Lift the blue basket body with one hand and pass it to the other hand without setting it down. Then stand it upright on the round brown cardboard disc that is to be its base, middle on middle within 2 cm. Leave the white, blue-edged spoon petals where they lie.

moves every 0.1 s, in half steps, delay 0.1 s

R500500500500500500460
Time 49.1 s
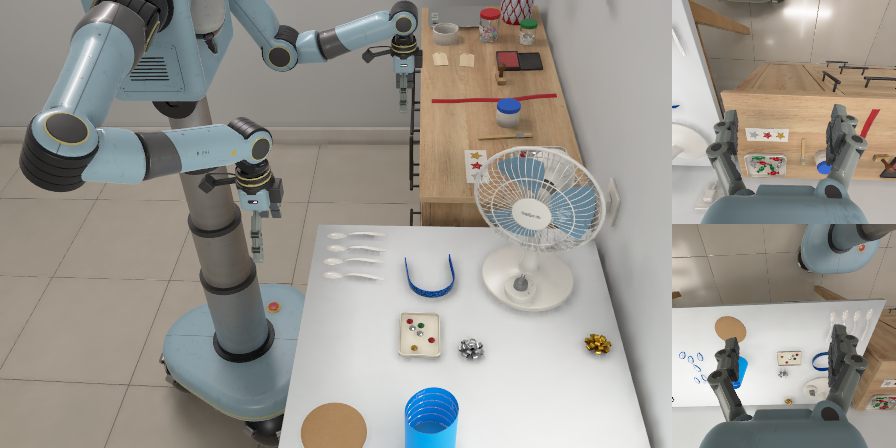C541 R451719491499600500511500599104e393630446 L531736638501600500511500599104e454698647

R511506490500502496460
R528514478501502491460e482530505
R549524460501504484460
R567532448501508477469
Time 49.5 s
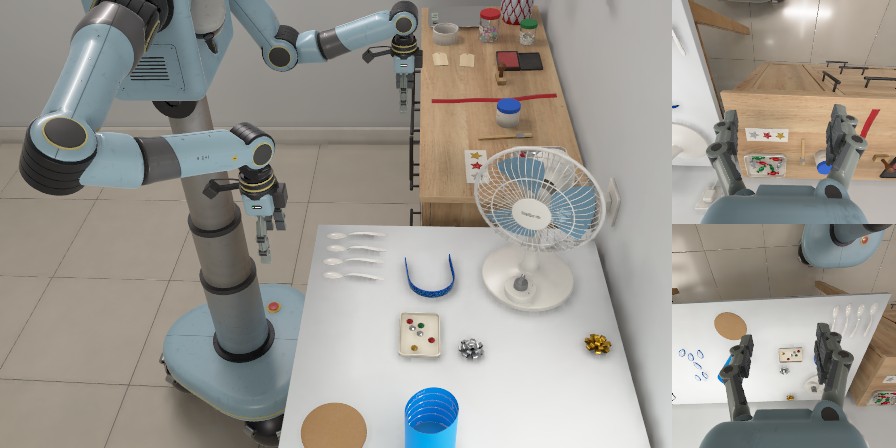C541 R455721488503600501512499599070e392632446 L531736638501600499511500599104e454698647

R578538438501508472500
R581540436501510469500
R584540435501510469500
R584540435499510468500
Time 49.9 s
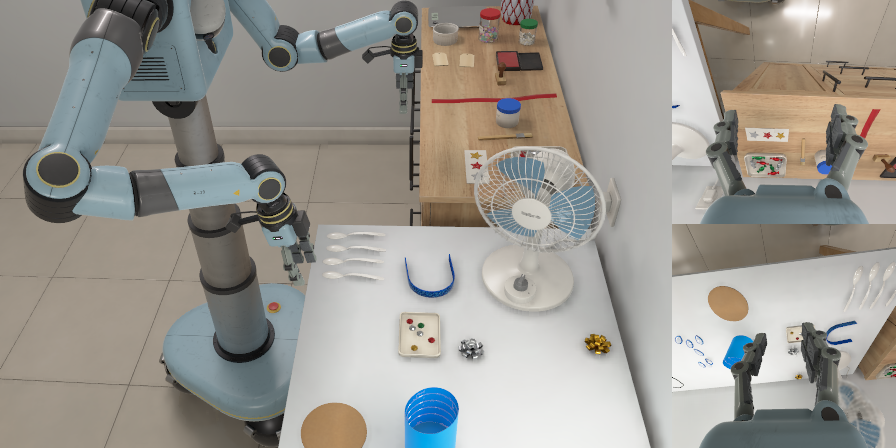C541 R472730473524597501518495598046e384654453 L531736638501600499511500599104e454698647

R583540434499510468500
R584538432497510467500
R584536432495512466500
R584538432495512466500
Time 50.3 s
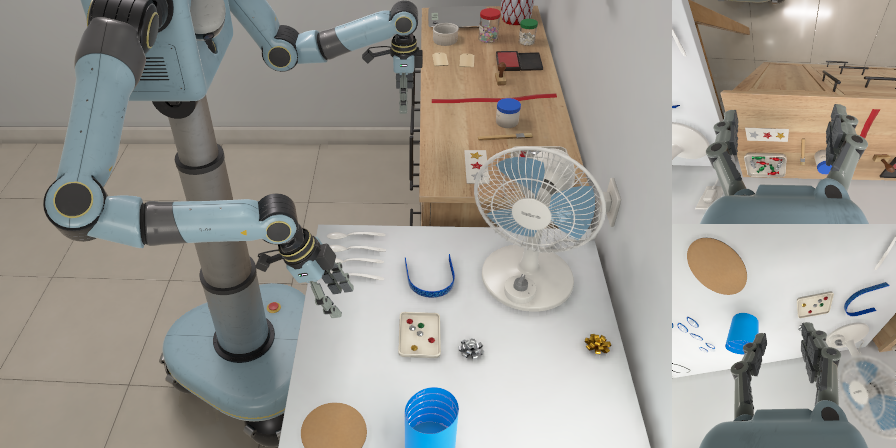C541 R487738461542591499523491597046e385668459 L531736638501600500511500599104e454698647

R582538431494512468500
R582536431494514468500
R583534434493516470500
R580534435491516470500
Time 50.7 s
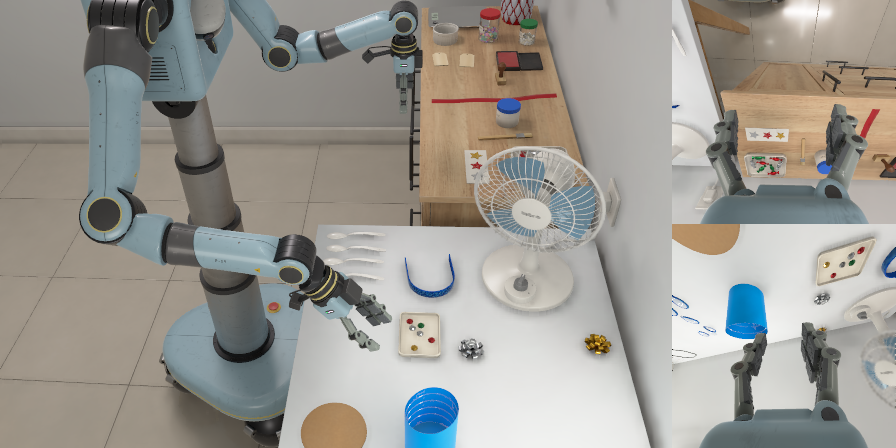C541 R504746447560580492529488595046e393682469 L531736638501600500511500599104e454698647

R570530443490516475500
R556524453491514480500
R537514469491510487500
R516506486
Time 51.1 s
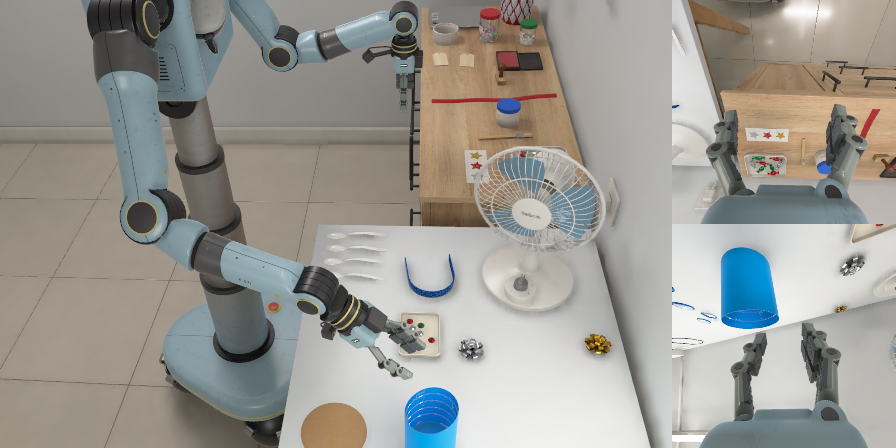C541 R517752437570569482536487593046e406689477 L531736638501600500511500599104e454698647

R502500497
hold
hold
hold
hold
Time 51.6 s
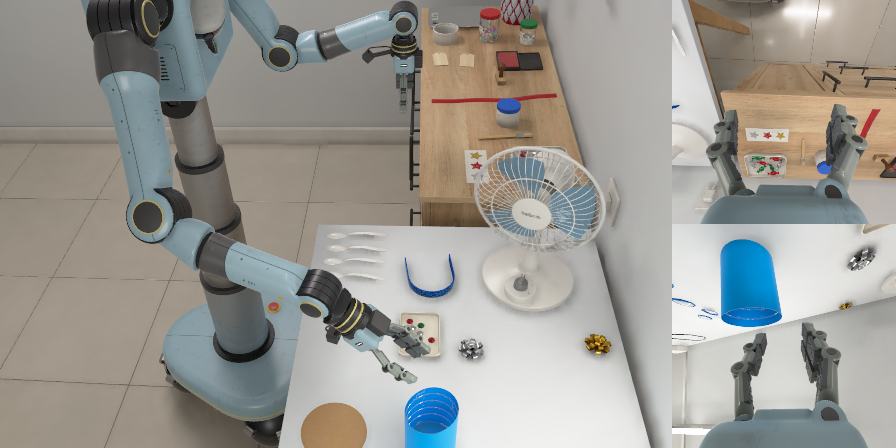C541 R518752436571568480537489592046e408690479 L531736638501600499511500599104e454698647

R500498500 L499502502
Re496506495 L499508502e500510500
R500498500e493512493 L497514501e500518500
Re490516489 L498520499e500524500
R500496500501500498500e489518488 L500524500e500526500
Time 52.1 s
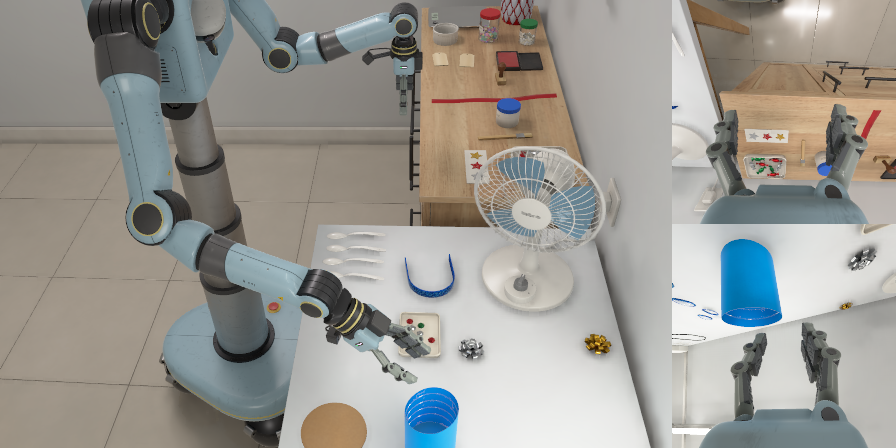C541 R518752436571568480537489592046e407692477 L531739638501600500511500599104e454701647

Re488522485 L500530500e500532500
Re487524482 L500534500e500536500
Re487526482 L500538500e500540500
Re487526480 L500542500e500542500
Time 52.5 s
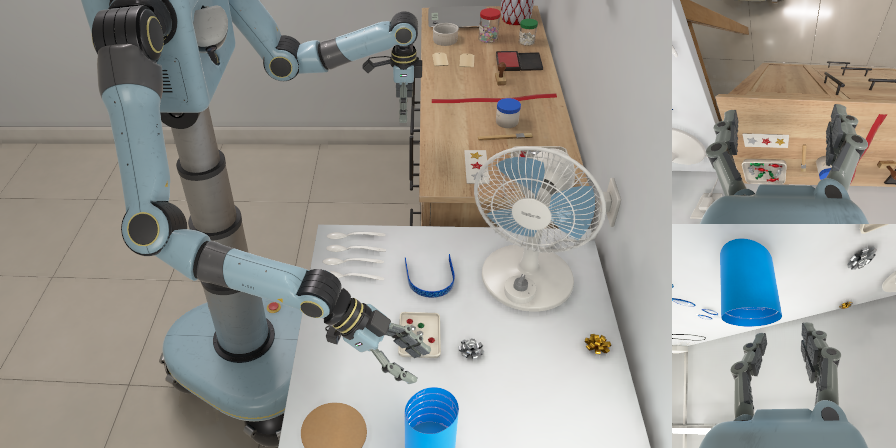C541 R518752436571568480537488592046e405697474 L531745638501600499511500599104e454708647

Re488526478 L499544502e500544500
Re488524478 L499544502e500546500
R499498502e490524479 L500544500e500546500
Re491522477 L500544500e500546500
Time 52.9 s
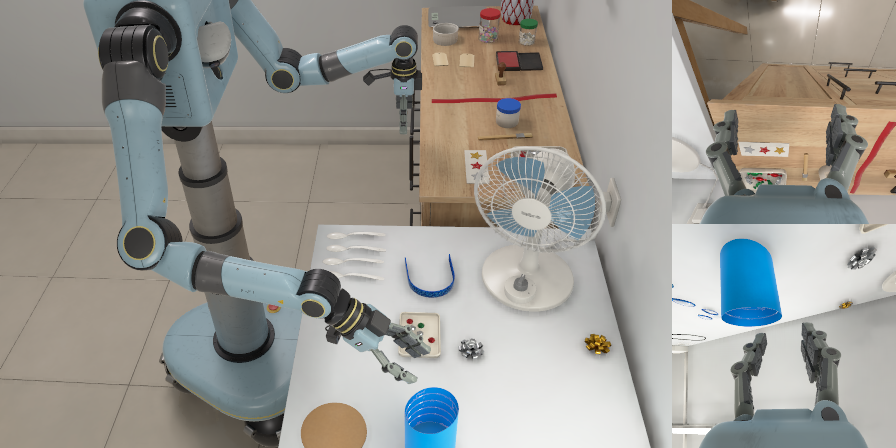C541 R518752436571567480537488592046e403700471 L531753638501600500511500599104e454715647

Re492522479 L498542499e500546500
R500500500e492520479 L498540499e500544500
Re494518480 L500536500e500540500
Re495514482 L500532500e502536501
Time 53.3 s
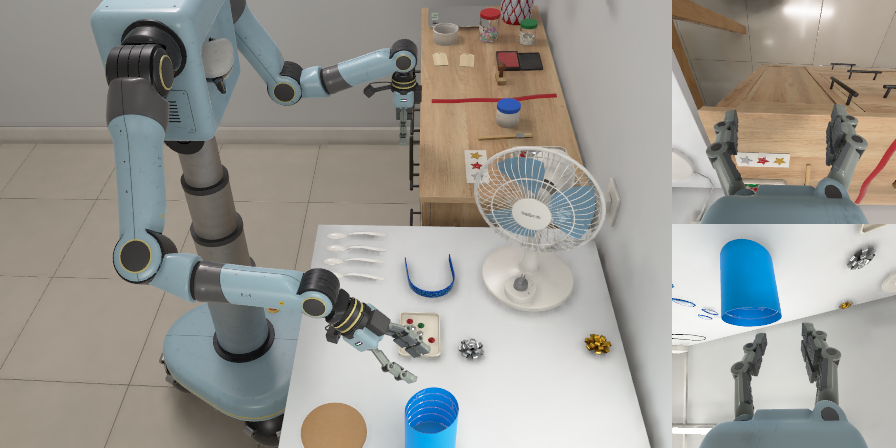C541 R518752436571567480537488592046e401706465 L531763638501600499511500599104e454726647

R499500502e495512485 L499528502e500530500
Re498510489 L500524500e500524500
R500500500e498508492 L500518500e500518500
R500502500e499506494 L500512500e500512500
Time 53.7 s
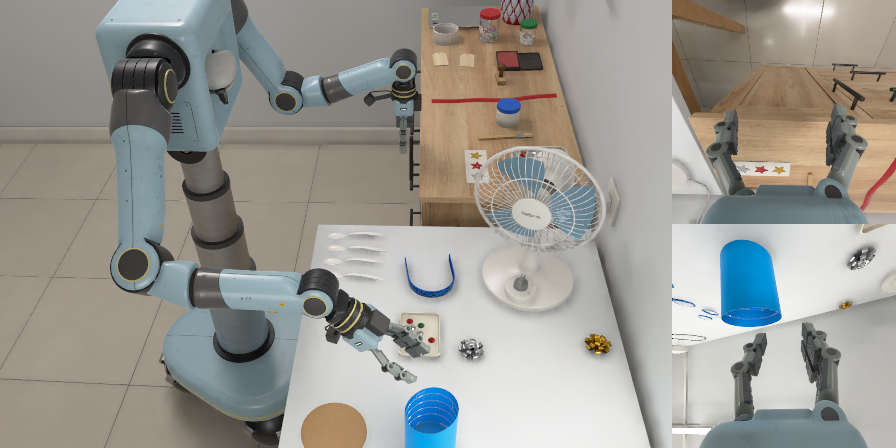C541 R518752436571567480537488592046e400708463 L531769638501600499511500599104e454731647

hold
hold
hold
hold
R514504493
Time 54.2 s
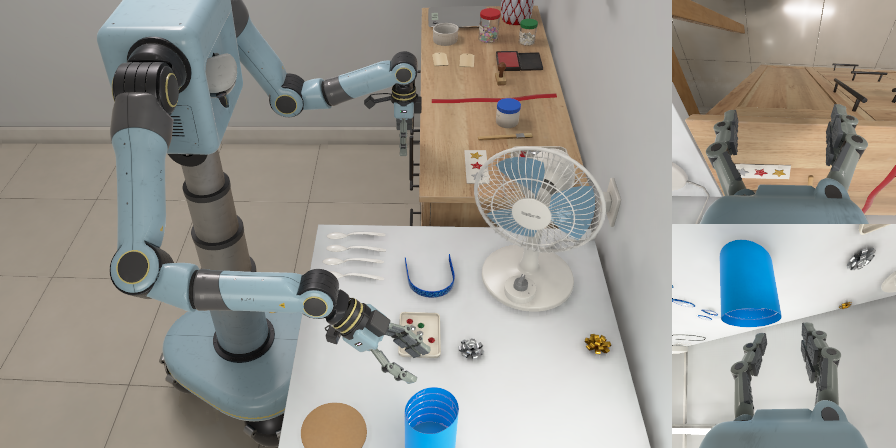C541 R518752436571567480537488592046e400708462 L531770638501600499511500599104e454732647

R530510486
R541522484
R543536485499500502500
R536552488
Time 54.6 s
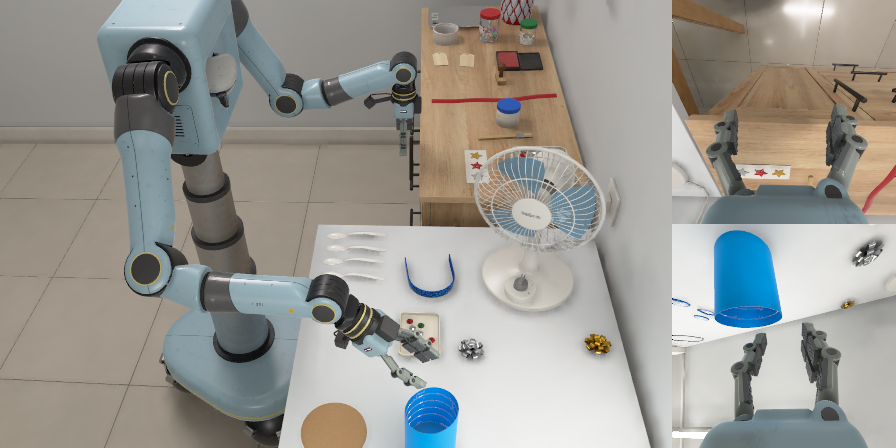C541 R525756433571568481537488592046e409714468 L531770638501600500511500599104e454732647

R527560491
R513556494500502500500
R504546498
R500536500
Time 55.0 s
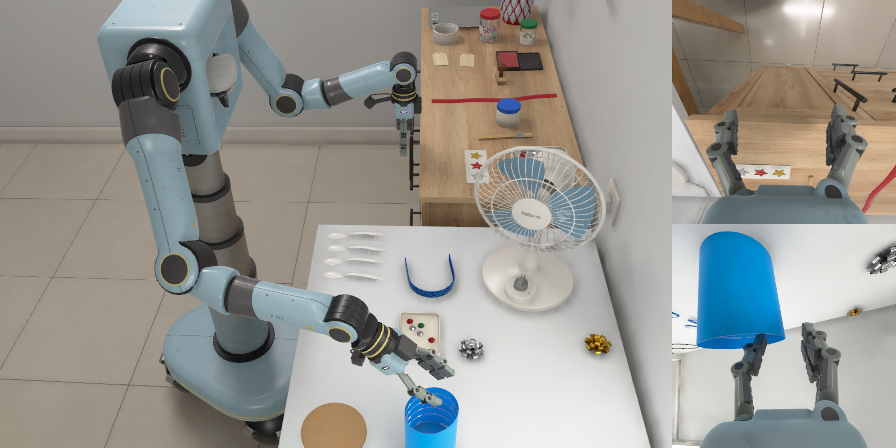C541 R529766431571568481537488592046e416718473 L531770638501600500511500599104e454732647

R500528500
R500516500
hold
R500500500
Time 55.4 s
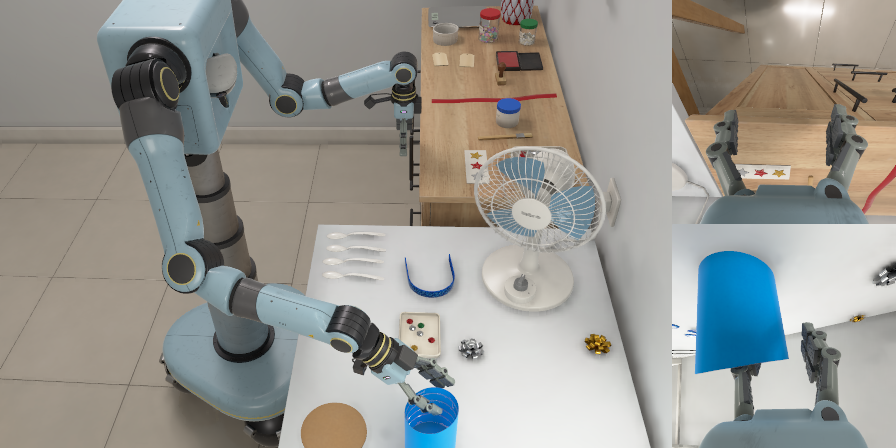C541 R530772431570568480537488592046e418719476 L531770638501600499511500599104e454732647

R500498500500500500460
R500498500500500500460
R498500499500500500460
R498500499500500500467
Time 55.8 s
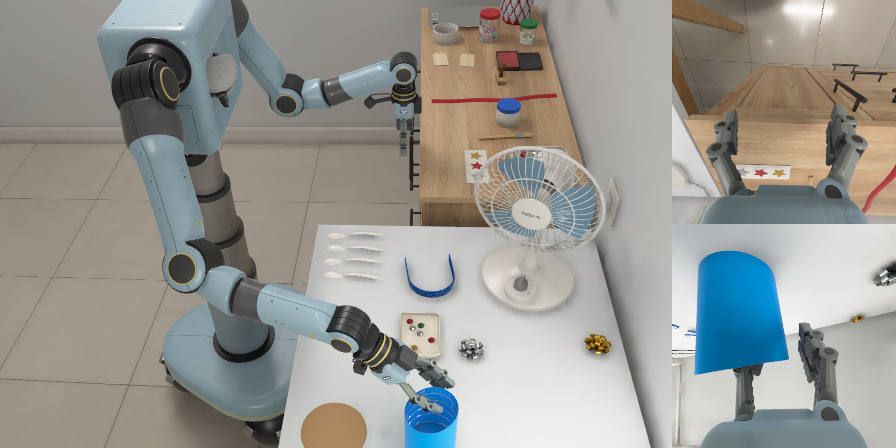C541 R530772431570568480537488592033e418719476 L531770638501600499511500599104e454732647

hold
hold
hold
hold
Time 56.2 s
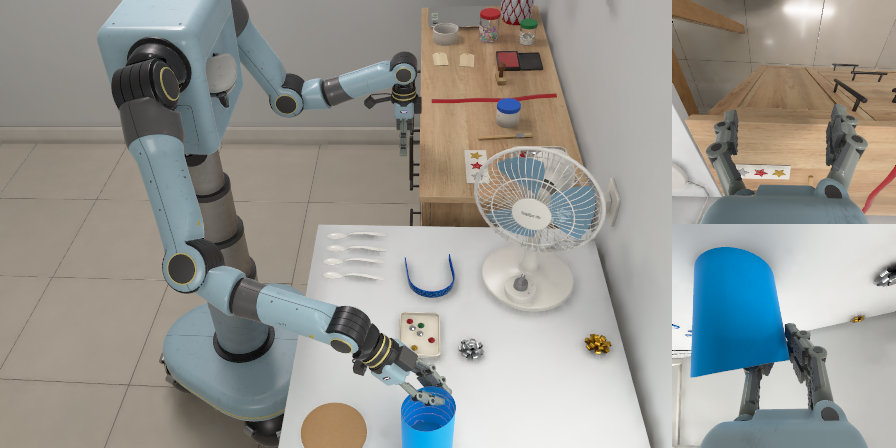C541 R529772431570568480537488592003e418719476 L531770638501600499511500599104e454732647

R500496500
R500486500
R500474500
R499460502
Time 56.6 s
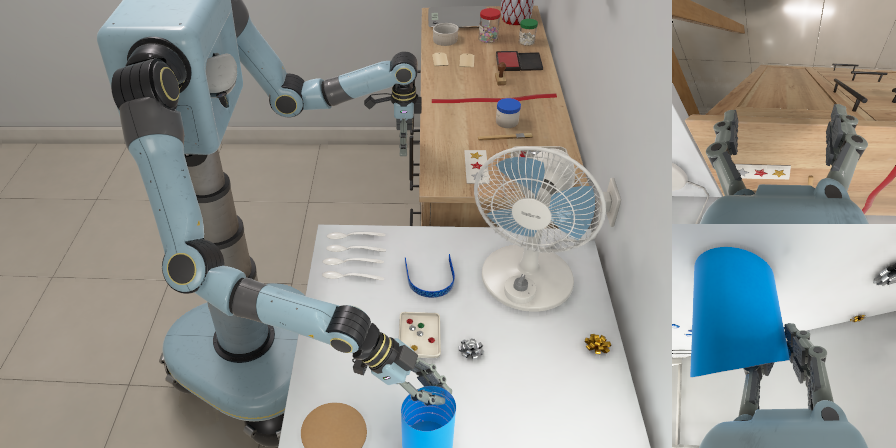C541 R530770431570568480537488592003e417719475 L531770638501600499511500599104e454732647

R499450502
R500446500
R500452500
R500472500
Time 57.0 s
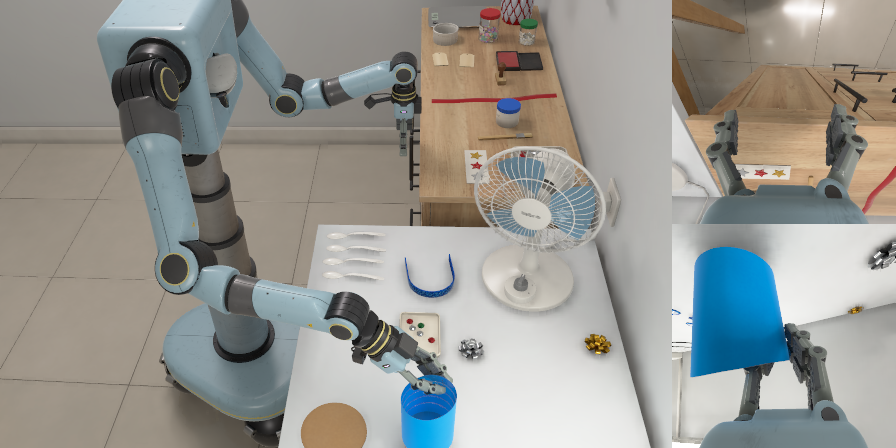C541 R530760431570568480537488592003e415716471 L531770638501600499511500599104e454732647

R499490502
hold
hold
R499496528500490500500
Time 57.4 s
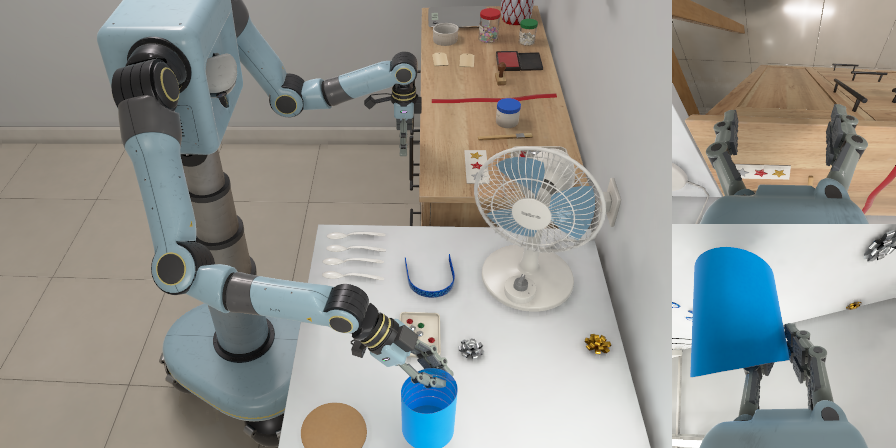C541 R530758431570568480537488592003e415715470 L531770638501600499511500599104e454732647

R500492559500480500500
R499490590500472500500
R498488608502466501500 L500498500500502500460
R496486618502462501500 L506496490497508498460
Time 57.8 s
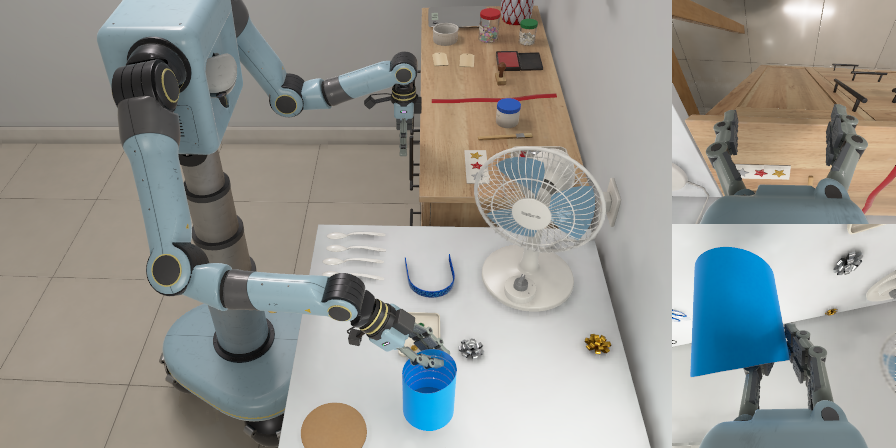C541 R530756447573568493521488597003e411717471 L531770638501600500511500599103e454732647

R495484623503460499500 L514492478493514493460
R495484623503460499500 L519486467490522489460
R493486622502460501500 L523484460487528487465
R493484622502460501500 L526482455485532486500
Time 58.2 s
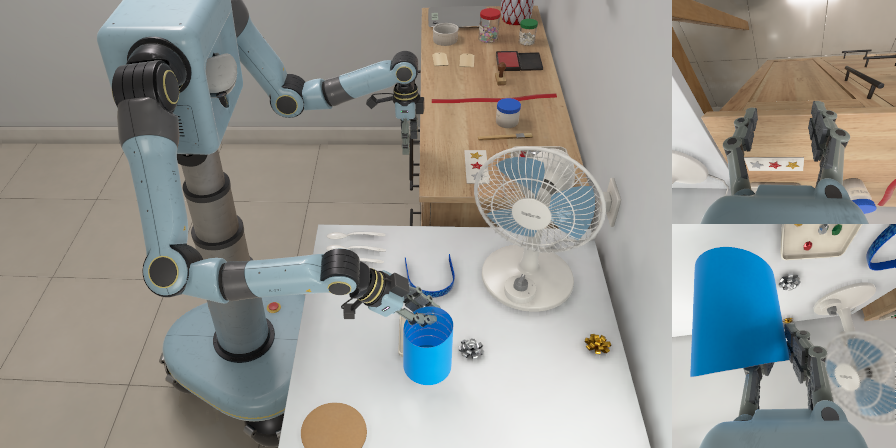C541 R529754469572568510498487599003e409720474 L534768633505600494523504597060e454732646

R491484622502460501500 L527482453485534486500
R491484622503460499500 L527482453486532484500
R492486621503462499500 L527482453486532484500
R492486621502462501500 L527480453486532484500
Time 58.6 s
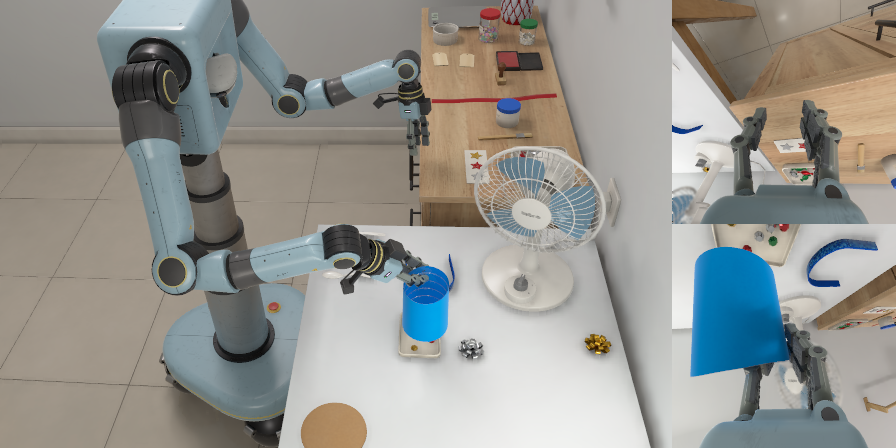C541 R527751496566568532468486594003e412727483 L540764622514597481548510587046e457730642

R493486622502462501500 L527480453486532484500
R493486622500462500500 L526480452486532484500
R494486620500464500500 L524480451487532482500
R496488621500464500500 L524480451487532482500
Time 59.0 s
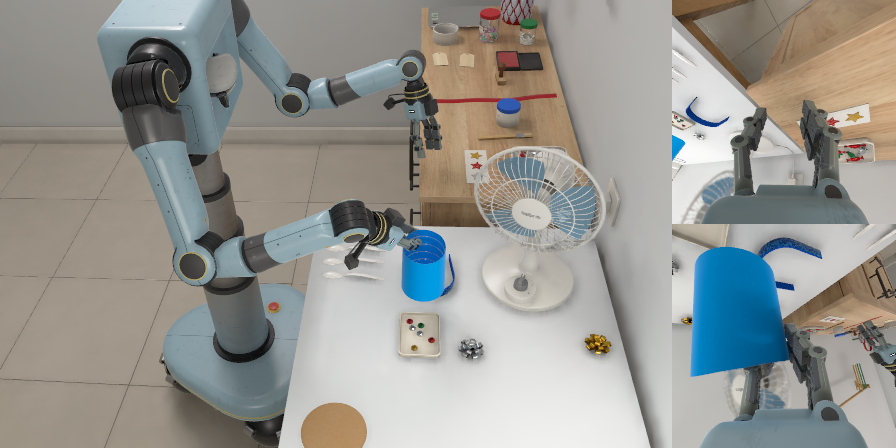C541 R526749518556569546448486584003e417732493 L545761613518594470566511574047e459729641

R502490620500464500500 L523480453487532482500
R507494619500464500500 L525478454487532482500
R514498618502464501500 L523480453487532482500
R525504613502466501500 L523480453486532481500
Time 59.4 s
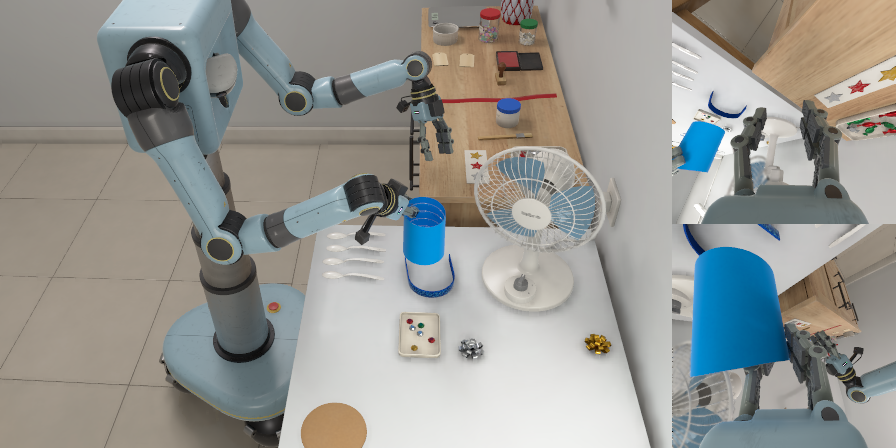C541 R527748545541568560426486566003e430736518 L551756602521587456584507554047e463725638

R536512606500466500500 L521478452486532481500
R548530595498470499500 L521478452487530482500
R554548582498474499500 L522476450489530481500
R550570558500484500500 L521478452487530480500
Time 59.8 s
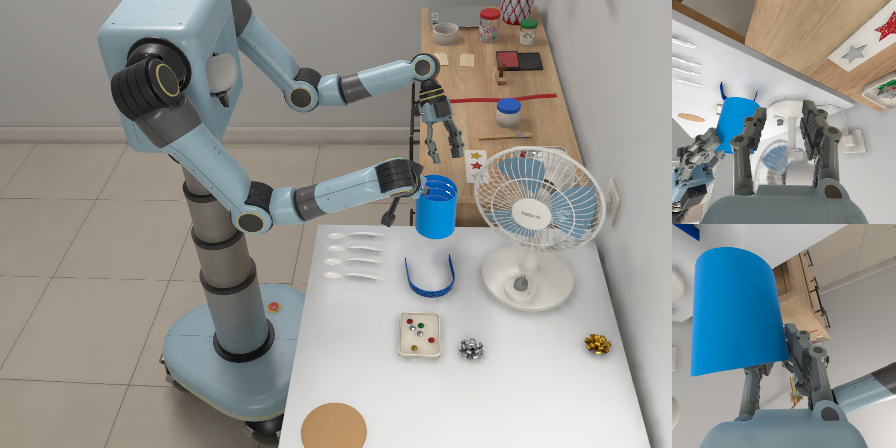C541 R535752564528568568414486550003e440733531 L555753594521581445593500536046e466723637

R541582536500492500500 L519478455487528480500
R527574517 L515482462489524484500
R516556505498500499500 L512484470491518487500
R507542497 L506490483495510492500
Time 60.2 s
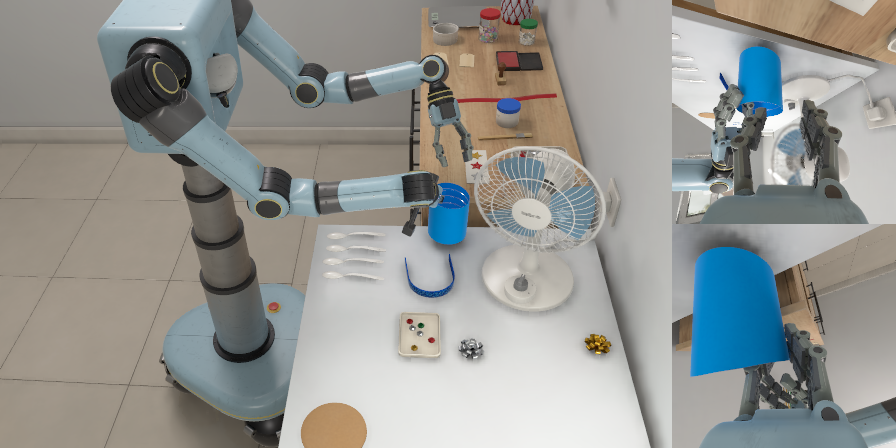C541 R542768572522568570411485543003e450726536 L559748584519573435598489516047e471718635

R503532495498502499526
R500518496
hold
R498500499
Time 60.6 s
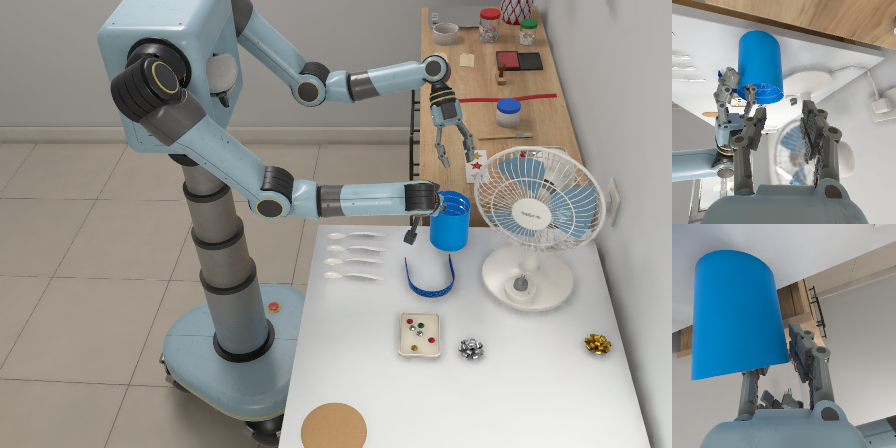C541 R543773571523568569411486544028e450726535 L560748583519573434598488515047e471718635

hold
hold
R498496499
R498480499
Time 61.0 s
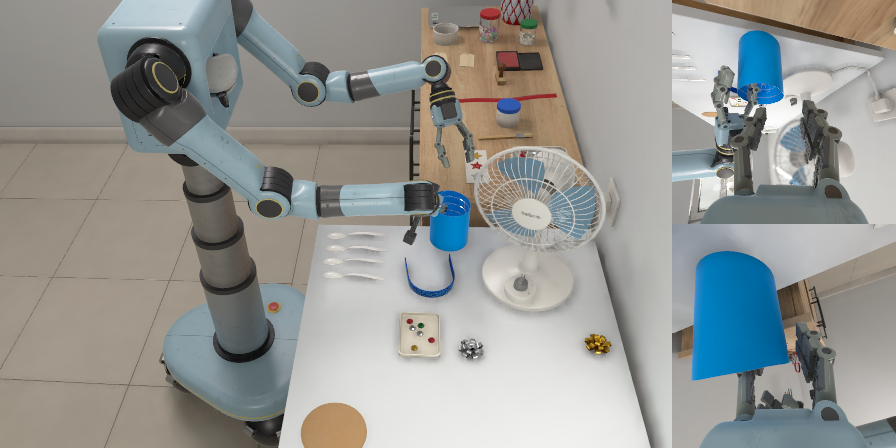C541 R543773571523569569411486544032e450726535 L560748583519573434598488515047e471718635

R498462496
R496444488
R491436477
R485444460
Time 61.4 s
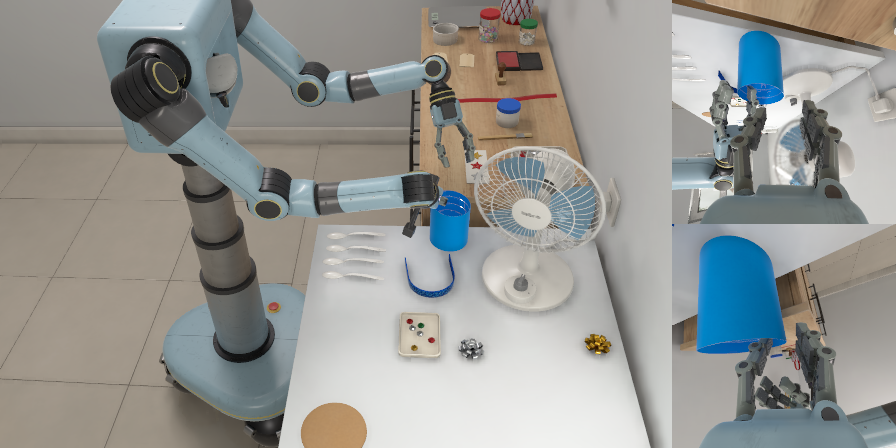C541 R542764569524569569412486545032e449727535 L560748583519573434598488515047e471718635

R481458448
R481476445
R484488454
R488496474
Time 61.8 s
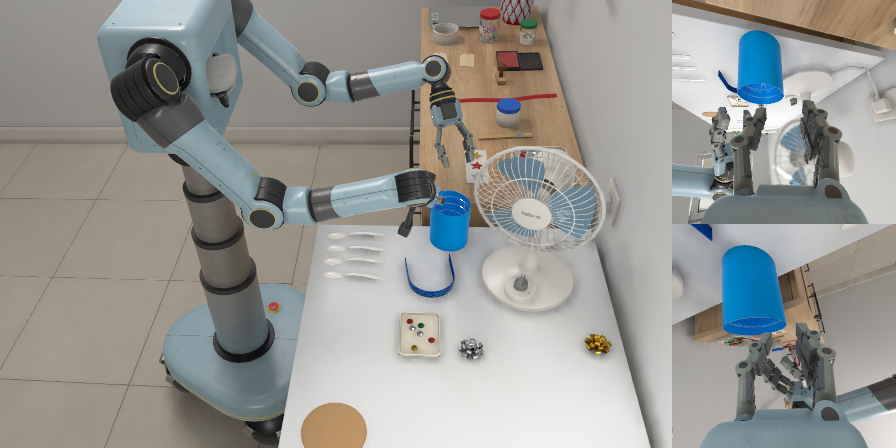C541 R538757558524569569412486545032e447729527 L559748583519573434598488515047e471718635

hold
hold
hold
R500500500 L503502476
L507506452
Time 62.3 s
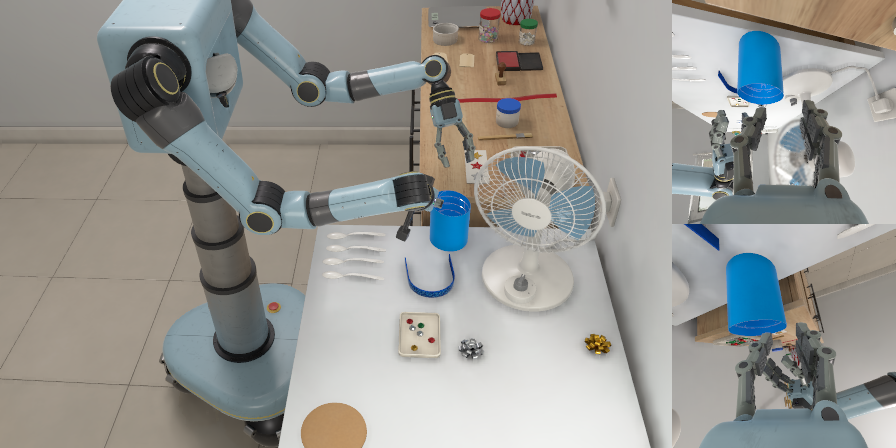C541 R538756557523569569411486544032e446729526 L560748583519573434598488515047e471718635

L511518431
L512536429500500500500
L509556437
L507570455
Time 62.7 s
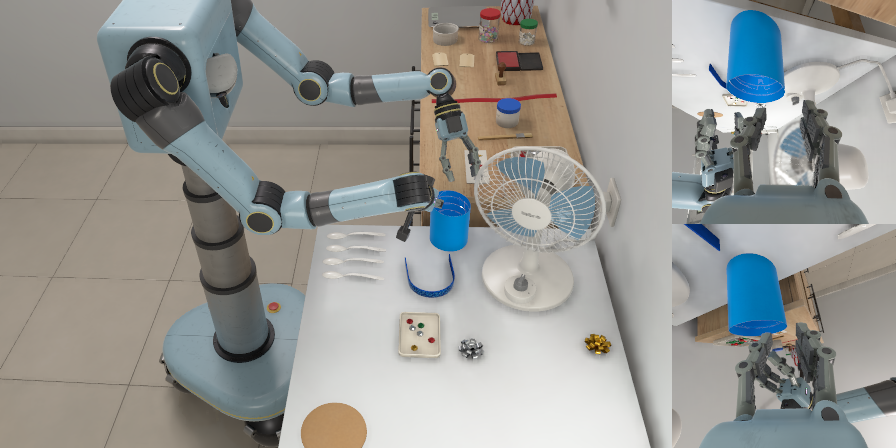C541 R538757557523569569412486544032e446729526 L562752571518573434598489515047e474713628

L505574474
L501566487
L502552494
L501536498
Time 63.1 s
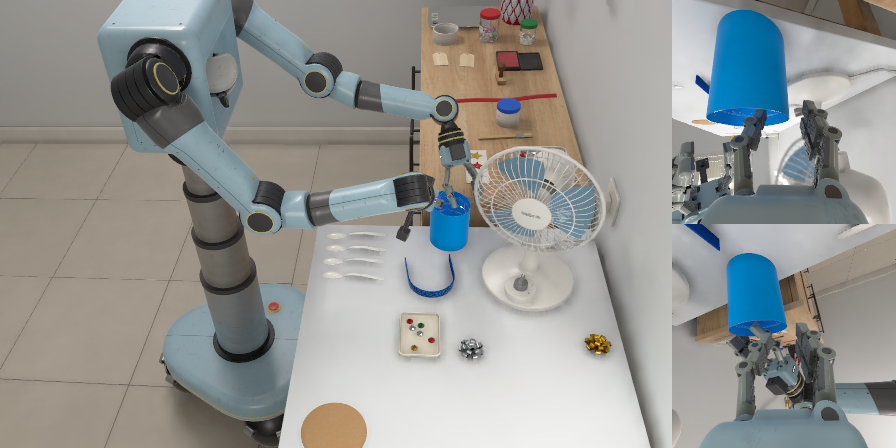C541 R538757557523569569412486544032e446729526 L562768564518573434598489515047e480704626

L500520500
hold
hold
L500498500500500500460
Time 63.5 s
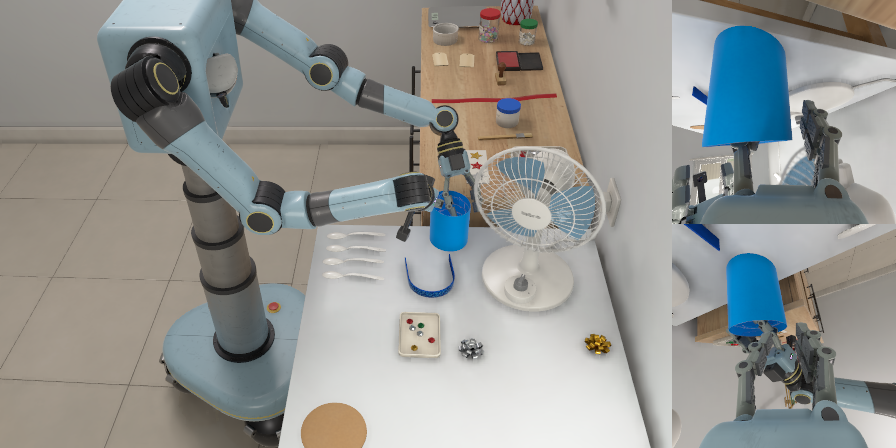C541 R538757557523568569411486544032e446729526 L563772564519573434598488515046e482702626

L500500500500500500460
L502498501500500500460
L499498502500500500462
hold
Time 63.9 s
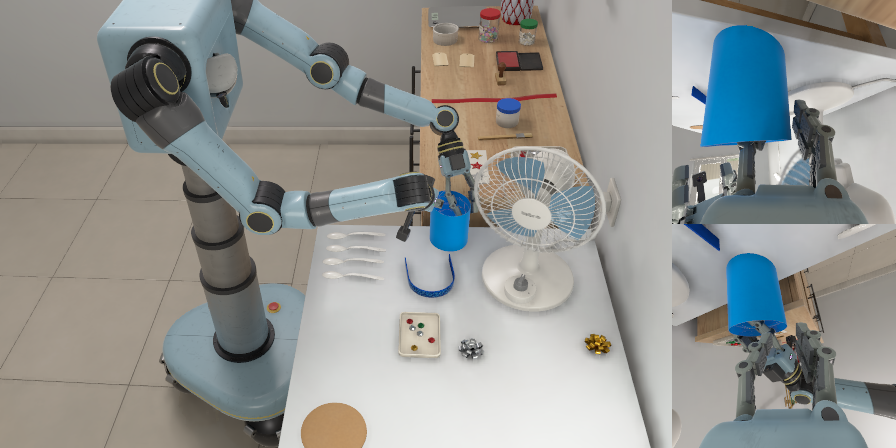C541 R538757557523568569411486544032e446729526 L563771564519573434598488515012e482701626

hold
L500500500
hold
R496498500500500500514 L500496500
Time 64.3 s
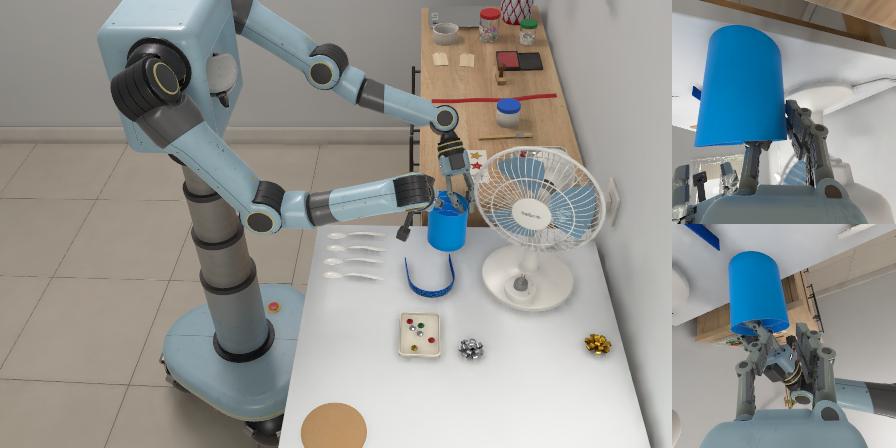C541 R538757557523569569411486544032e446729526 L563772564519573434598489515003e482701626

R477494492500504500500 L500482500500504500500
R455486485502508501500 L498464499500508500500
R431470485500510500500 L498444499500510500500
R423454491499506497500 L496434500500510500500
